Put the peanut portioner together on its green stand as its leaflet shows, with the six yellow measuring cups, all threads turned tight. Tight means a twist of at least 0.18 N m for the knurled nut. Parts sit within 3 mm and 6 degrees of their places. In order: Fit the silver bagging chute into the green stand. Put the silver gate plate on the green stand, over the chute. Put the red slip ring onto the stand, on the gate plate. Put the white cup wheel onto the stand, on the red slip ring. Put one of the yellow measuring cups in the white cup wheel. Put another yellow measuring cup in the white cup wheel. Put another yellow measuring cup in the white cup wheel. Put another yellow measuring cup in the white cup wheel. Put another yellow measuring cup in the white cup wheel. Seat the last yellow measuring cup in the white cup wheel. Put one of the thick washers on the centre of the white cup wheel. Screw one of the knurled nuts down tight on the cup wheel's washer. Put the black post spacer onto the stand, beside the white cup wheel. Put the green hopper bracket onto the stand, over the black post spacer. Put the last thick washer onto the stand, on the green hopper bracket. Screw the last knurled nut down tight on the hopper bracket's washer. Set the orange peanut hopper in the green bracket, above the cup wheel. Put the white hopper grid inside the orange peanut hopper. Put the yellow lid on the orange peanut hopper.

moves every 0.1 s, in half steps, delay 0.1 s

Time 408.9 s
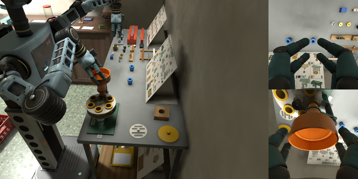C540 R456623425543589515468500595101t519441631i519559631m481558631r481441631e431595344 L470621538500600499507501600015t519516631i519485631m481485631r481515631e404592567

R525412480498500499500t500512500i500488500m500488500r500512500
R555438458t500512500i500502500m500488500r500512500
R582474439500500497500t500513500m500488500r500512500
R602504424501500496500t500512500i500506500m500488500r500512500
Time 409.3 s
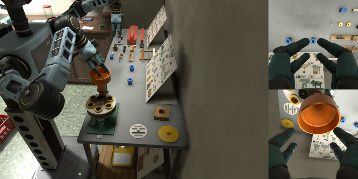C540 R462610422543589514467500595076t519458631i519550631m481544631r481456631e431590344 L470621538500600499507501600015t519516631i519485631m481485631r481515631e404592567

R609526419t500512500m500488500r500512500
R599552424501500496500t500512500m500488500r500512500
R586576434500500494500t500512500m500488500r500512500
R570600447t500505500m500488500r500512500
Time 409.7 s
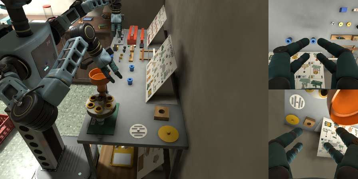C540 R478614410544589516467500594064t519473631i519554631m481530631r481470631e427595338 L470621538500600499507501600015t519516631i519485631m481485631r481515631e404592567

R556618456500502494500t500505500m500495500r500505500
R547628461m500495500r500505500
R543632466501500496500t500504499i500494501m500496499r500504499e476548482
R541634464t500501500i500499500m500498500r500502500e478546486
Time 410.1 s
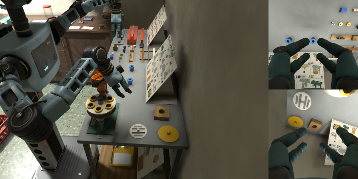C540 R488632403545588515468500595058t519480631i519554631m481521631r481479631e423603334 L470621538500600499507501600015t519516631i519485631m481485631r481515631e404592567

R541634467i500489500m500499500r500501500e484546494
R543636466i500490499e487546497
R541634467500500497500i500490499e492548503
R537630469i500489500e495544506
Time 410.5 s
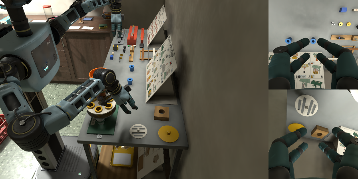C540 R495653398546588516467500595047t519480631i519544631m481520631r481480631e420610332 L470621538500600499507501600015t519516631i519485631m481485631r481515631e404592567

R531620474i500488500e498540509
R521598481500500497500i500488500
R510574488i500488500
R504544495i500488500
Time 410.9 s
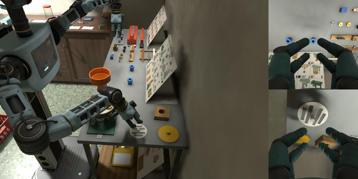C540 R500669395546587516467500595036t519480631i519533631m481520631r481480631e419616333 L470621538500600499507501600015t519516631i519485631m481485631r481515631e404592567

Rt500502499i500498499m500497499r500503499
Rt500501500i500501500m500499500r500501500
Rt500501500i500497500m500498500r500502500
Rt500504499i500491498m500494498r500506498
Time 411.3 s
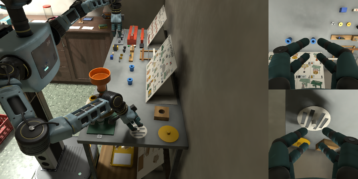C540 R501675394547587516467501595028t519481631i519526631m481518631r481482631e419618334 L470621538500600499507501600015t519516631i519485631m481485631r481515631e404592567

Rt500499500i500495500m500501500r500499500
Ri500497501
R498500499i500500501m500504501
R504512501501500498500
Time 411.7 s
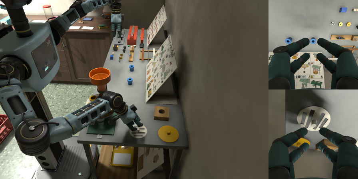C540 R501675394547587516467501595023t519481631i519520631m481518631r481482630e419618334 L470621538500600499507501600015t519516631i519485631m481485631r481515631e404592567

R513528506
R520540507
R523546510
R522542508501502498500
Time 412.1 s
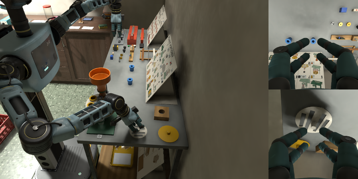C540 R504679395547587516467500595023t519480631i519520631m481519631r481481631e420620335 L470621538500600499507501600015t519516631i519485631m481485631r481515631e404592567

R518536507
R510524503
hold
hold
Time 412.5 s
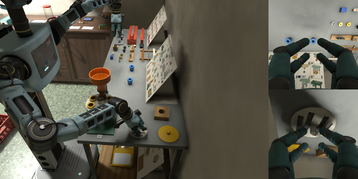C540 R507685396548586516468500595023t519480631i519520631m481519631r481481631e422623339 L470621538500600499507501600015t519516631i519485631m481485631r481515631e404592567

Rt500502500i500498500m500498500r500501500
Rt500504500i500495500m500496500r500504500
Rm500496500
Rt500504500i500495500m500496500r500504500
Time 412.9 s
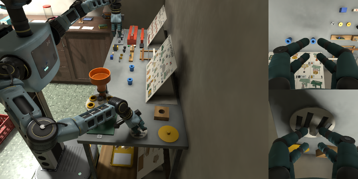C540 R507685396548586516468500595018t519483631i519517631m481517631r481483631e423623339 L470621538500600499507501600015t519516631i519485631m481485631r481515631e404592567

Rt500504500i500495500m500496500r500504500
Rt500499500i500495500m500496500r500504500
Ri500495500m500496500r500504500
Ri500501500m500496500r500504500
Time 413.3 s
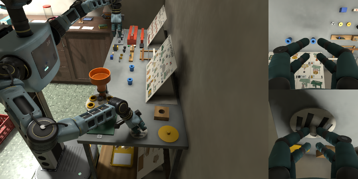C540 R507685396548586516468500595011t519485631i519513631m481513631r481488631e423623339 L470621538500600499507501600015t519516631i519485631m481485631r481515631e404592567

Ri500502500m500496500r500504500
Rm500496500r500504500
Rm500495500r500504500
Rr500504500
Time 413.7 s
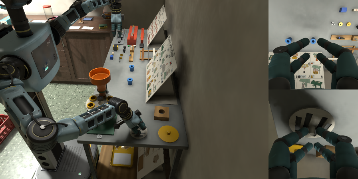C540 R507685396548586516468500595014t519483631i519513631m481508631r481492631e423623339 L470621538500600499507501600015t519516631i519485631m481485631r481515631e404592567

Rt500502500i500496499m500497499r500502499
Rt500501500i500499500m500499500r500501500
Rt500504500i500495500m500497500r500503500
Rt500505500
Rt499500500i500499500m500498499r500501499
Rt500502499i500495498m500493497r500506497
Rt500506497i500489495m500489494r500511494
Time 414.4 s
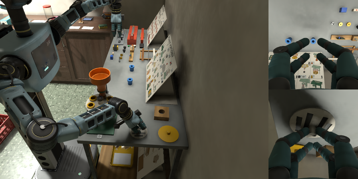C540 R507685396548586516468500595010t518485631i519512632m481506632r481493632e423623339 L470621538500600499507501600015t519516631i519485631m481485631r481515631e404592567

Ri500490495r500511495
Ri500490496m500489495r500511495
Rt500506498
hold
hold
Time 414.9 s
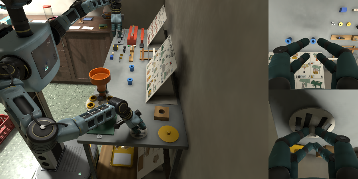C540 R507685396548586516468500595008t518486631i519510631m481505631r481494631e423623339 L470621538500600499507501600015t519516631i519485631m481485631r481515631e404592567

R498494499
R500490500
R500482500
R497474500
R494454500
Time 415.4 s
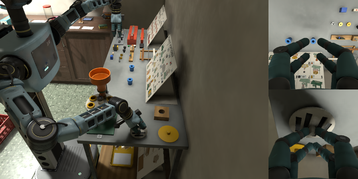C540 R507684396548586516468500595008t518486631i519510631m481505631r481494631e423623339 L470621538500600499507501600015t519516631i519485631m481485631r481515631e404592567

R489430504
R478402513e500460484
R463382521
R454368526
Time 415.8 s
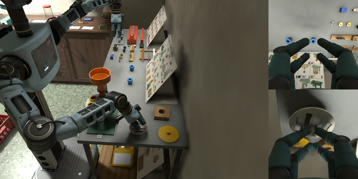C540 R506677397548586516468500595008t518486631i519510631m481505631r481494631e422620337 L470621538500600499507501600015t519516631i519485631m481485631r481515631e404592567

R447364531502502501500
R447362531
R446362532
R446360532499502502500
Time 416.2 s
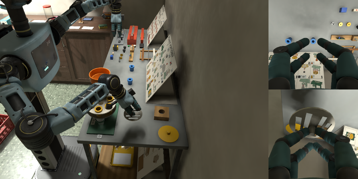C540 R499654402548586516469500595008t518486631i519510631m481505631r481494631e422612335 L470621538500600499507501600015t519516631i519485631m481485631r481515631e404592567

R446360532e521444513
R444360534e523440517 Le504498498
R444360534
R443360535500502500500
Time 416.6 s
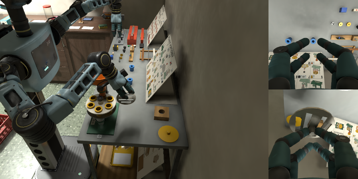C540 R491633407548586515470500595008t518486631i519510631m481505631r481494631e424604335 L470621538500600499507501600015t519516631i519485631m481485631r481515631e404592567

R439368537
R421400548500504500500
R400438561
R386472571502504501500
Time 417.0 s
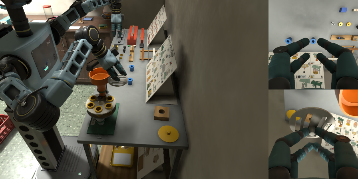C540 R481612413549586515471500596008t518486631i519510631m481505631r481494631e428595339 L470621538500600499507501600015t519516631i519485631m481485631r481515631e404592567

R386496571
R408516555500502503500
R435528539
R462526520
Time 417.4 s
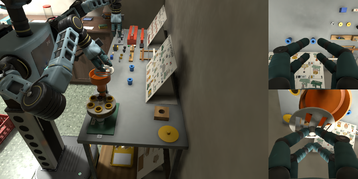C540 R465610424549586514473500596008t518486631i519510631m481505631r481494631e432591345 L470621538500600499507501600015t519516631i519485631m481485631r481515631e404592567

hold
hold
hold
hold
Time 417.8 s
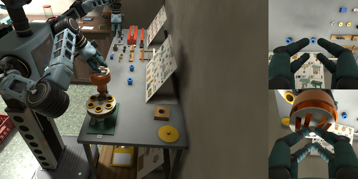C540 R460613426548587514473500596008t518486631i519510631m481505631r481494631e433592347 L470621538500600499507501600015t519516631i519485631m481485631r481515631e404592567

hold
R497500497500502500500
R497504500501504498500
R497508500503506500500
R496512502503508500500
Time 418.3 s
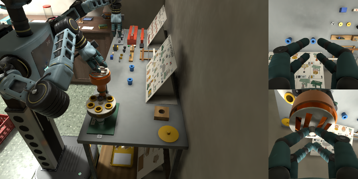C540 R460613426548587513474500597008t518486631i519510631m481505631r481494631e434592347 L470621538500600499507501600015t519516631i519485631m481485631r481515631e404592567

R497514500
R496514499
R496514499
R497512497
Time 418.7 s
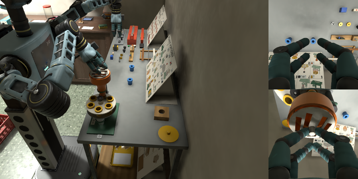C540 R460615427549586513477499597008t518486631i519510631m481505631r481494631e434592348 L470621538500600499507501600015t519516631i519485631m481485631r481515631e404592567

R497514497
R497514497e497502492
R497514497
R497514497i499490496
